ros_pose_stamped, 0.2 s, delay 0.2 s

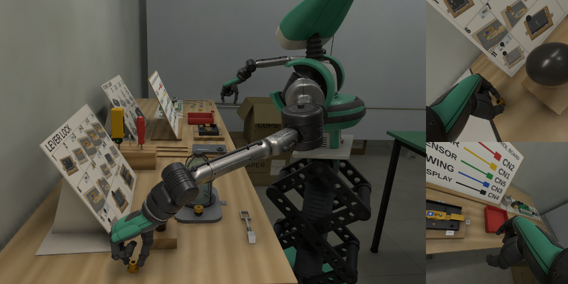R 537 -387 156, 1 0 -100, 100 -1 1, 34, tips 15 13 125, 15 80 126, 6 44 74, -10 40 66, -21 39 59. L 261 796 28, -1 0 -100, -96 -29 1, 6, tips 15 -33 125, 15 -63 126, 7 -44 74, -10 -40 66, -22 -39 59. Base. Camera -126 1263 488, 39 -87 -31, -90 -42 4
right_pose: {position: {x: 0.5367, y: -0.3872, z: 0.1555}, orientation: {x: 0.711, y: 0.704, z: 0.002, w: 0.004}}
right_gripper: {position: 0.0341}
right_thumb: {thumb_x: 0.0155, thumb_y: 0.0127, thumb_z: 0.1247}
right_index: {index_x: 0.0150, index_y: 0.0798, index_z: 0.1256}
right_middle: {middle_x: 0.0061, middle_y: 0.0438, middle_z: 0.0740}
right_ring: {ring_x: -0.0096, ring_y: 0.0403, ring_z: 0.0660}
right_little: {little_x: -0.0212, little_y: 0.0387, little_z: 0.0592}
left_pose: {position: {x: 0.2609, y: 0.7962, z: 0.0282}, orientation: {x: 0.804, y: -0.595, z: -0.003, w: 0.002}}
left_gripper: {position: 0.0058}
left_thumb: {thumb_x: 0.0150, thumb_y: -0.0326, thumb_z: 0.1250}
left_index: {index_x: 0.0153, index_y: -0.0628, index_z: 0.1256}
left_middle: {middle_x: 0.0067, middle_y: -0.0440, middle_z: 0.0737}
left_ring: {ring_x: -0.0098, ring_y: -0.0405, ring_z: 0.0657}
left_little: {little_x: -0.0215, little_y: -0.0392, little_z: 0.0593}
base: {forward: 0.0000, left: 0.0000, turn_left: 0.000}

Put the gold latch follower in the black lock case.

right_pose: {position: {x: 0.5368, y: -0.3870, z: 0.1555}, orientation: {x: 0.711, y: 0.704, z: 0.002, w: 0.005}}
right_gripper: {position: 0.0343}
right_thumb: {thumb_x: 0.0154, thumb_y: 0.0128, thumb_z: 0.1247}
right_index: {index_x: 0.0159, index_y: 0.0805, index_z: 0.1256}
right_middle: {middle_x: 0.0061, middle_y: 0.0439, middle_z: 0.0741}
right_ring: {ring_x: -0.0097, ring_y: 0.0404, ring_z: 0.0654}
right_little: {little_x: -0.0210, little_y: 0.0387, little_z: 0.0589}
left_pose: {position: {x: 0.2610, y: 0.7964, z: 0.0504}, orientation: {x: 0.804, y: -0.595, z: -0.003, w: 0.002}}
left_gripper: {position: 0.0000}
left_thumb: {thumb_x: 0.0160, thumb_y: -0.0417, thumb_z: 0.1220}
left_index: {index_x: 0.0163, index_y: -0.0547, index_z: 0.1227}
left_middle: {middle_x: 0.0067, middle_y: -0.0441, middle_z: 0.0694}
left_ring: {ring_x: -0.0097, ring_y: -0.0404, ring_z: 0.0609}
left_little: {little_x: -0.0205, little_y: -0.0392, little_z: 0.0563}
base: {forward: 0.0000, left: 0.0001, turn_left: 0.000}
